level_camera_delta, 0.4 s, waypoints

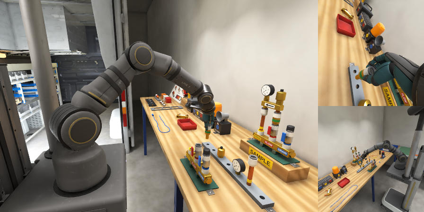R 241 319 746, 1 100 0, 62 -1 79, 18, tips 13 25 104, 21 55 105, 4 56 105. Base. Camera 447, 0 27 96, 100 1 0

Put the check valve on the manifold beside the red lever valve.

R437431372500499500485t503527488i497485495m500485494 B500500500
